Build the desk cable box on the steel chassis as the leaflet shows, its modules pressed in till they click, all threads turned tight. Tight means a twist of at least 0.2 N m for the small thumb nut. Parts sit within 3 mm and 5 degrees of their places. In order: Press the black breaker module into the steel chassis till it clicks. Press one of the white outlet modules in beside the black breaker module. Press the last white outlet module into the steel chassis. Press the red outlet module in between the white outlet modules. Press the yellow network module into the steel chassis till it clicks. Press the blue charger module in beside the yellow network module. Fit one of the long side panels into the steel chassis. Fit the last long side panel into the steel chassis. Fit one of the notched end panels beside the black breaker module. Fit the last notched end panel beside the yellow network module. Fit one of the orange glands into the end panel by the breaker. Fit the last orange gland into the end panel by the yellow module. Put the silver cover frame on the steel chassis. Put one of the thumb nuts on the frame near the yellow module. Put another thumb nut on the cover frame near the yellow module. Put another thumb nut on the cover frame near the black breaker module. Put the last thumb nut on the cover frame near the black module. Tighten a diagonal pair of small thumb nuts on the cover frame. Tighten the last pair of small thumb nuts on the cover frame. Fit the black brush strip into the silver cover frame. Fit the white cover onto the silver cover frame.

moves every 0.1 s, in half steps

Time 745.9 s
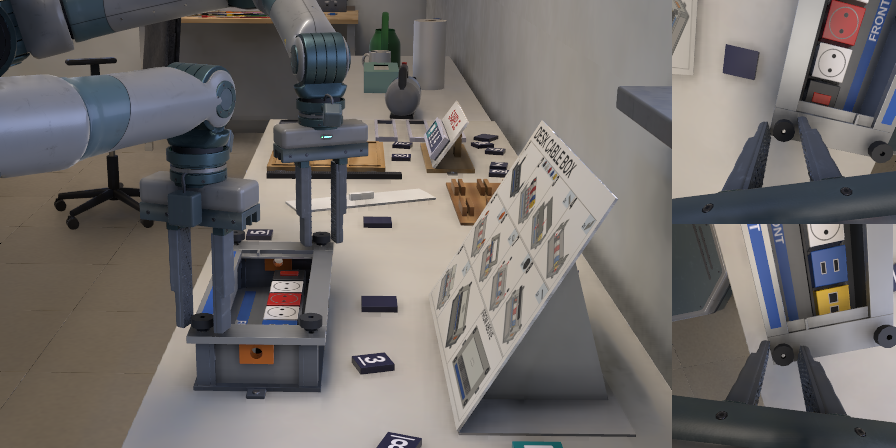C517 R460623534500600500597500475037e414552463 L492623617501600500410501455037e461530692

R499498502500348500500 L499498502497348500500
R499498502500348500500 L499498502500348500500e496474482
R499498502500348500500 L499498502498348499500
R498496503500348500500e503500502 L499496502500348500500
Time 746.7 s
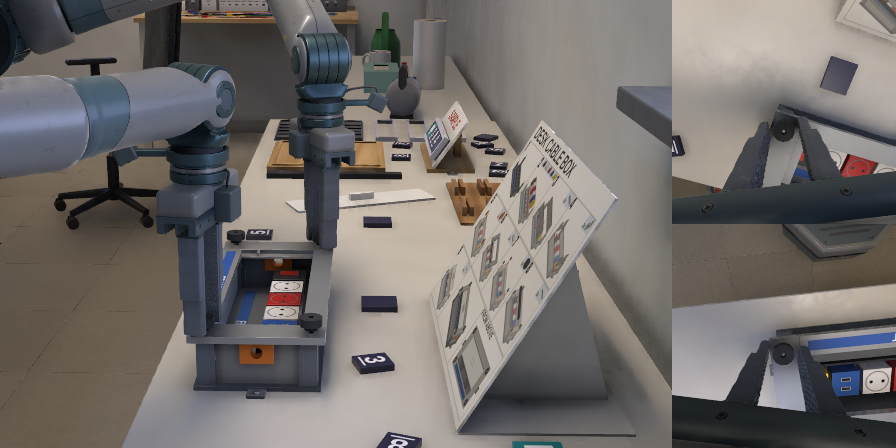C517 R460623534500600500527500596037e414552463 L492623617500600500543500410037e459521688

R499498502500378500500 L499496502500376500500
R498498503500422500463 L497496500500422500463
hold
R499498502 L498498503
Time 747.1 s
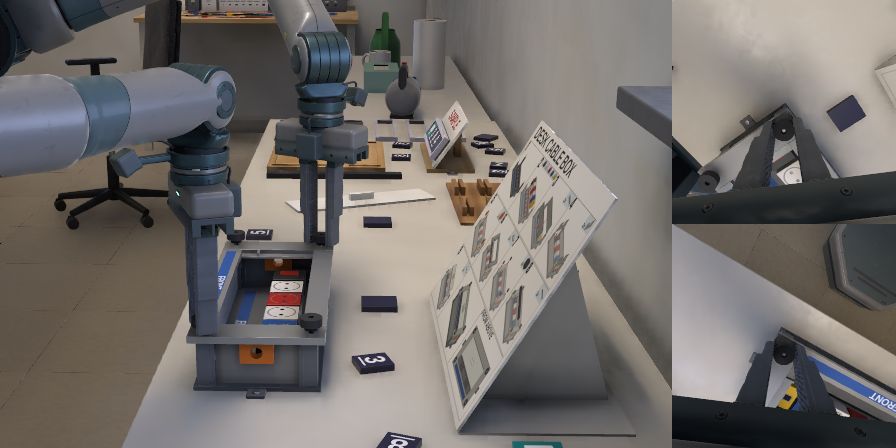C517 R460623534500600500465500594026e414551463 L492623617500600500588500452025e458517685

hold
hold
R499498502500528500500 L499498502500528500500
R499498502500574500500 L499498502500574500500
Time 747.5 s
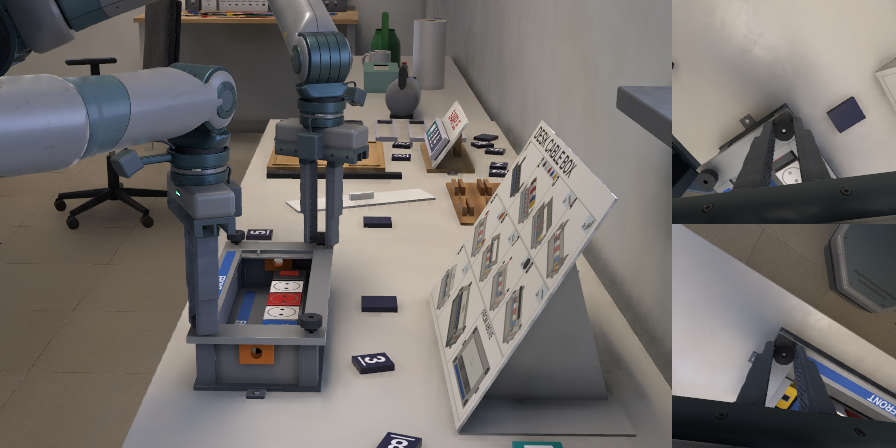C517 R460623534500600500465500594026e414551463 L492623617500600500588500453024e458517685

R499498502498616499500e503496502 L499498502500616500500
R498498503498638499500 L499498502500638500500
R498498503498648499500 L499498502500648500500
R498498503500650500500 L499498502500650500500e508534516
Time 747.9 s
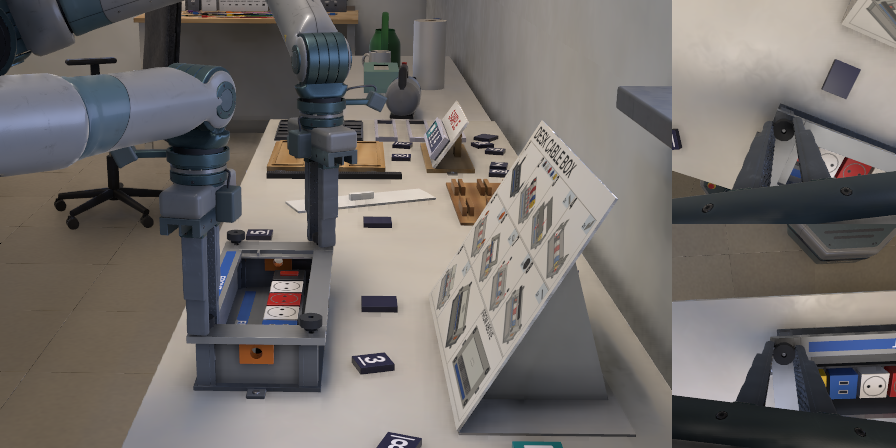C517 R460623534500600500521500598026e414551463 L492623617500600500549500413024e459522688

R498498503500652500500 L499498502500652500500
R498498503500652500500 L499498502500652500500
R498498503500652500500e502498501 L499498502500652500500
R499498504500652500500 L499498502500652500500
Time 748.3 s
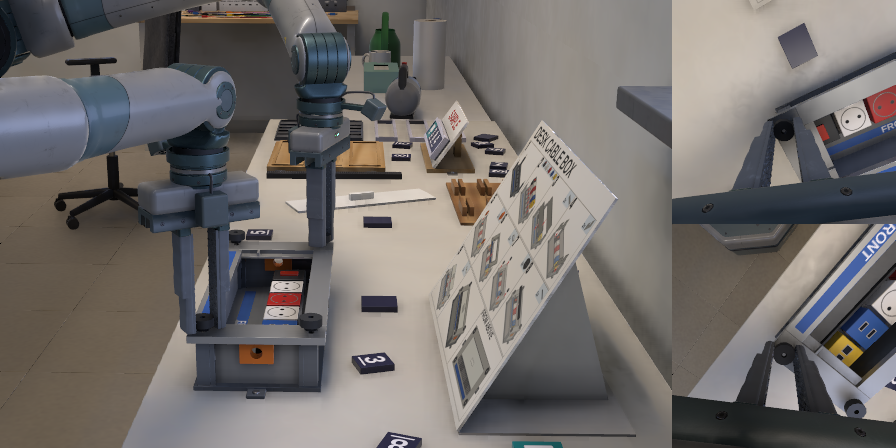C517 R459623534500600500591500541026e414552463 L492623617500600501459501409024e460527691

R499498504500650500500 L499498502500652500500e506530509
R499498504498650499500 L499498502500652500500
R499498504498652499500 L499498502500652500500
R499498504500652497500 L497498500500652500500e505526503
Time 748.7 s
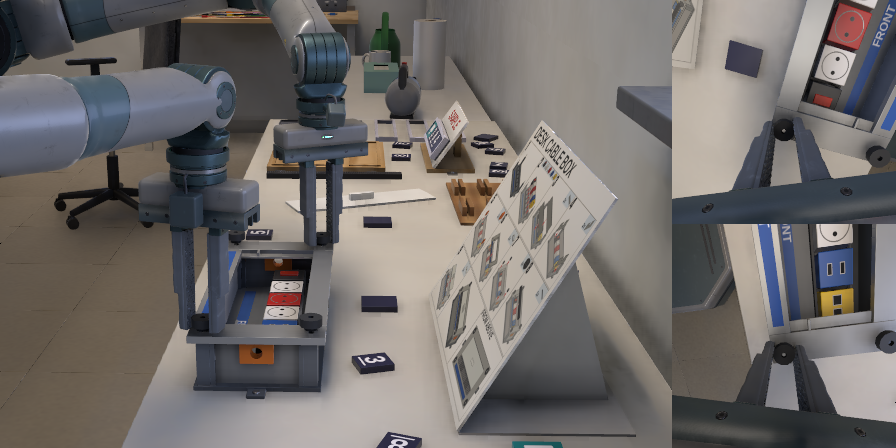C517 R459623534499600500596500471026e414551463 L492623617501600500409501459024e461531693

R499498504500652497500e502500501 L497498500500652500500
R501498506500652497500 L497500500502652501500
R502498504500652497500 L497500500502652501500
R502498504500652497500e503500502 L497500500502652501500e505522496
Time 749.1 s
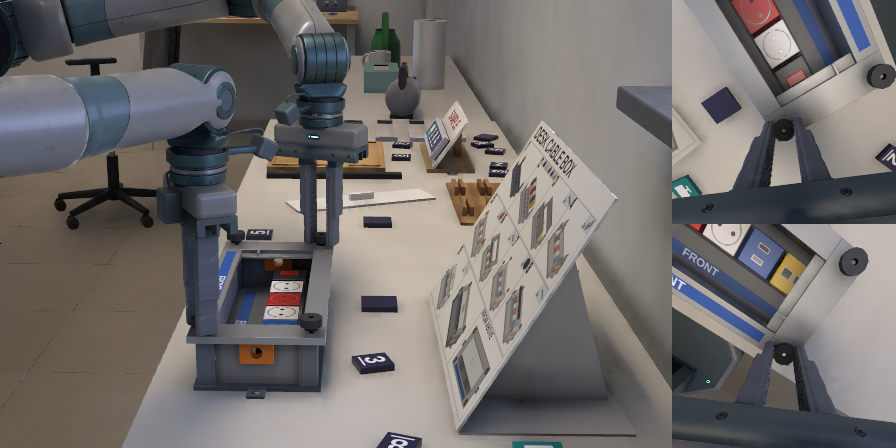C517 R459623534499600500533500406026e414551463 L492623617501600500413501549024e461535694

R502498504500652497500 L497500500502652501500
R502498504500652497500 L497500500502652501500
R500498503498652499500e505500503 L497500500502652501500
R500498503498652499500 L497500500502652501500
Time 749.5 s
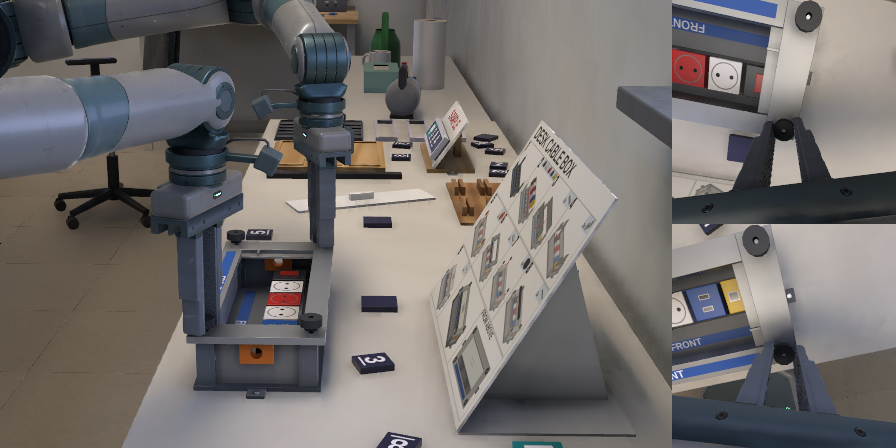C517 R459624534500600500453500412026e414552462 L492623617501600500478500598024e462538695

R500498503498652499500 L496500502502652501500
R502498501498652499500e505500503 L496500502502652501500e502514497
R502498501498652499500 L496500502502652501500
R502498501498630499500 L496500502503632500500
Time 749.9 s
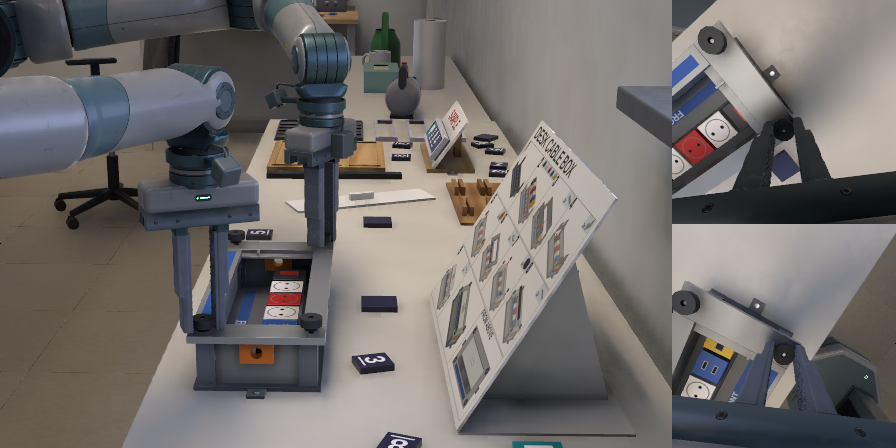C517 R459624534500600500403500475026e414552463 L492623617500600500557500582024e462540696

R502498501498586499500 L498500503503588500500
R499498502500544500500
hold
hold
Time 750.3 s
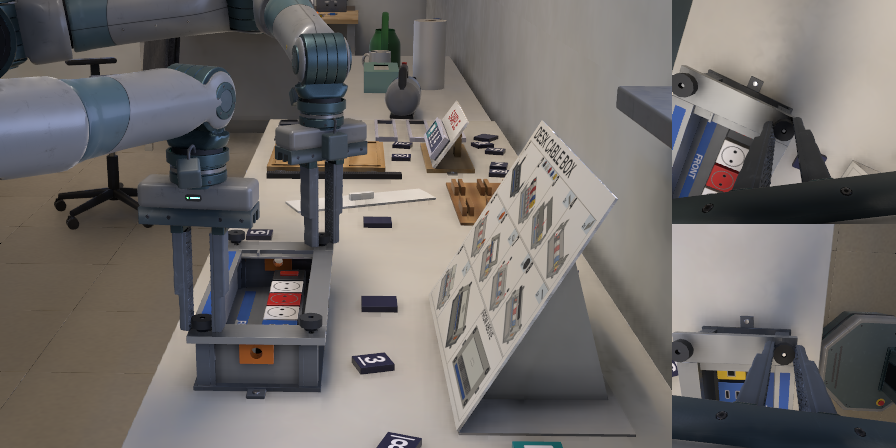C517 R459624534500600500401500513026e414552463 L492623617500600500584500555024e462541696

hold
R499498502500500500511 L498500503500500500513
hold
R499498502
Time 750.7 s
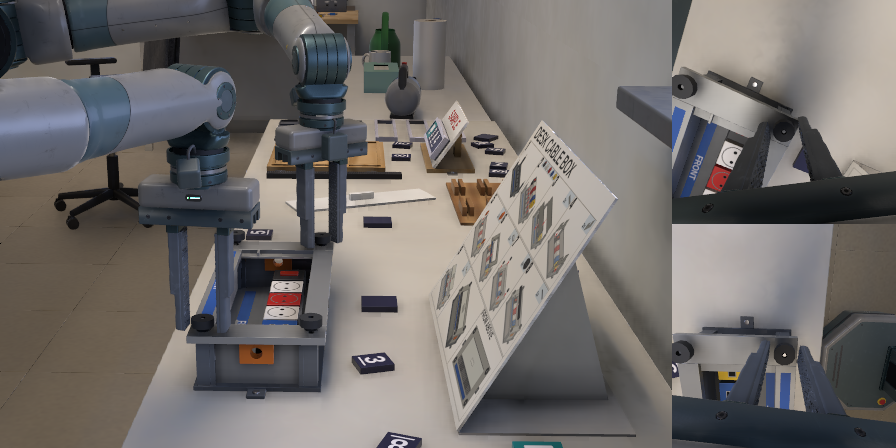C517 R460624534500600500401500513037e414552463 L492624617500600500584500555037e462541696

hold
R499498502500496500500 L497496500500496500500
R499498502500458500500 L497496500500458500500
R499498502500414500500e503494502 L499498502500414500500
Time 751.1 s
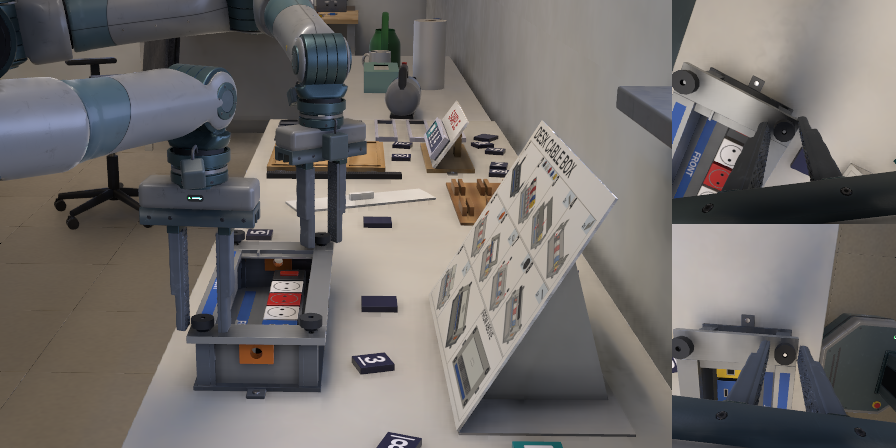C517 R460624534500600500400500503037e414552463 L492624617500600500578500563037e462541696

R497498500500376500500 L499498502500376500500
R497498500500358500500 L499498502500358500500e500488493
R498496503501350498500 L497496500498350499500
R498496503501348498500 L497496500498348499500
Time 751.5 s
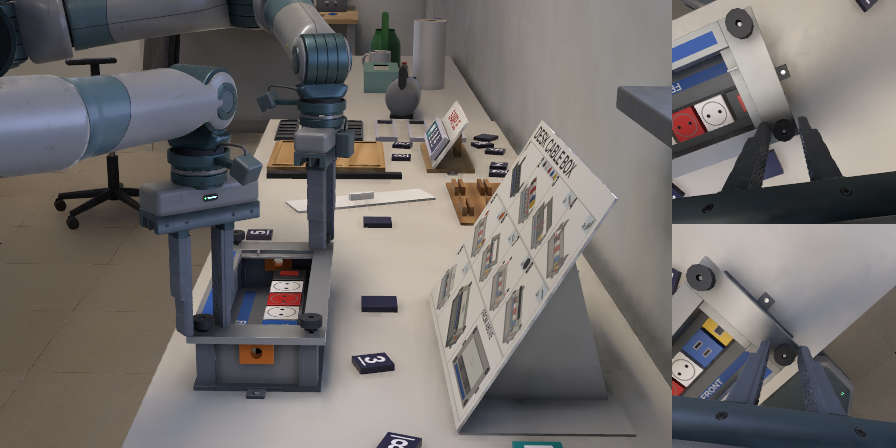C517 R460624534499600500419499441037e414551463 L492624617500600500523500597037e462539695

R498498503501348498500 L499498502498348499500e499484494
R499498502498348499500 L498500503500348500500
R499498502498348499500e503494502 L499498502500348500500
R499498502500348500500 L499498502500348500500
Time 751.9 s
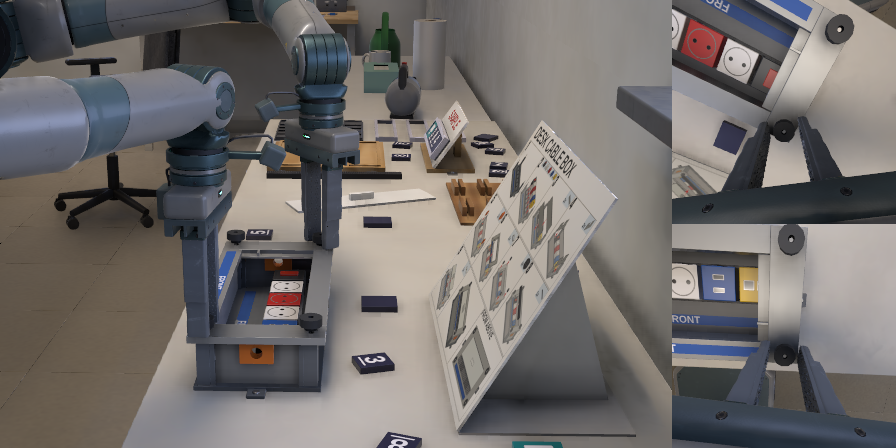C517 R459624534500600500499500400037e414552463 L492624617500600500436500576037e462536694

R499498502500348500500 L499498502498348499500e499482492
R499496502500350500500 L499498502498348499500
R499498502500350500500 L498498503498350499500
R497498500500348500500 L497498500498350499500
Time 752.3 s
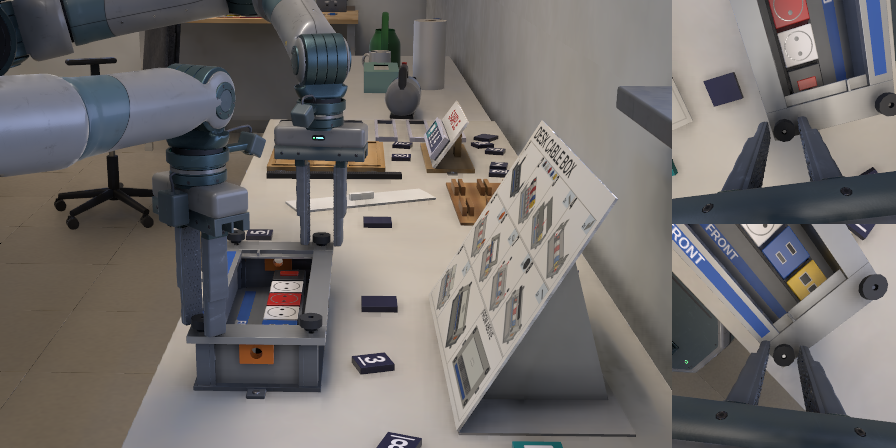C517 R460624534500600500573500432037e414551463 L492624617500600500400500504037e461533693

R499498502500348500500e503502502 L496498502500348500500e497478490
R499498502500348500500 L497498500500348500500
R499498502500348500500 L499498502500348500500
R499498502500348500500e503498502 L499498502498348499500
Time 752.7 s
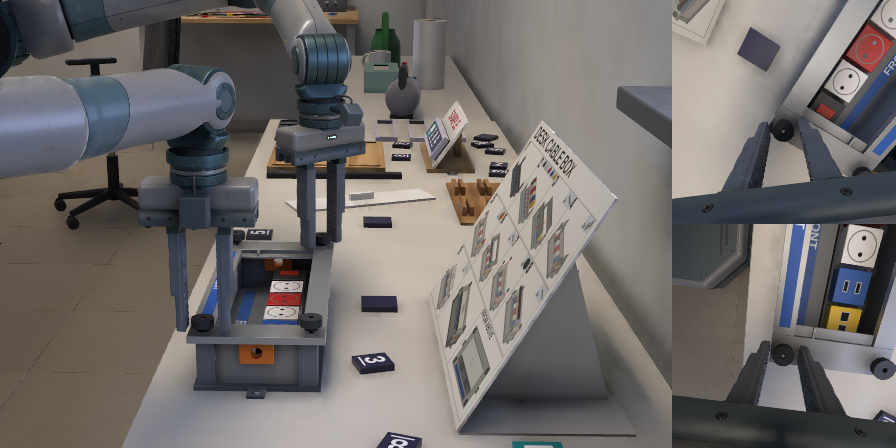C517 R460624534500600500600500508037e414551463 L492624617500600501430500429037e461529692

R499496502500348500500 L499498502498348499500
R498496503500348500500 L498498503498348499500e496470482
R498496503500348500500 L499496502498348499500
R497498500500348500500 L498498503500348500500
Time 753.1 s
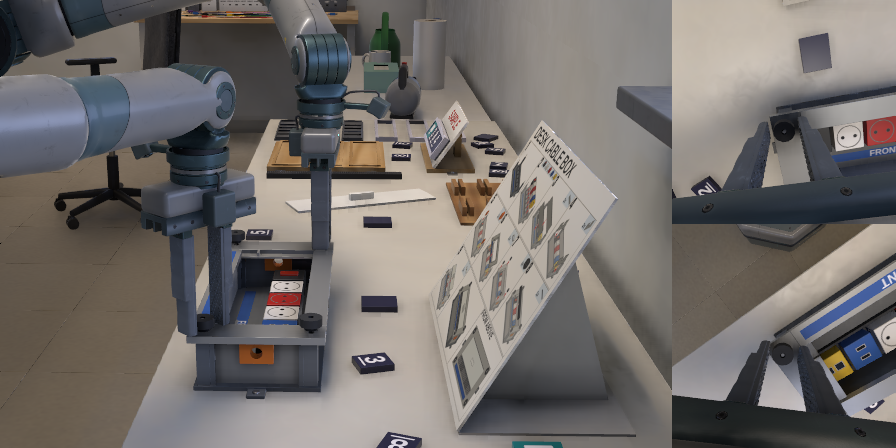C517 R460623534500600500561500579037e414551462 L492624617500600500505500400037e460525690

R497498500500348500500e502496501 L499498502500348500500
R497498500498348499500 L499498502500348500500
R499498502498350499500 L499498502500350500500
R498498503498382499500 L498496503500382500500
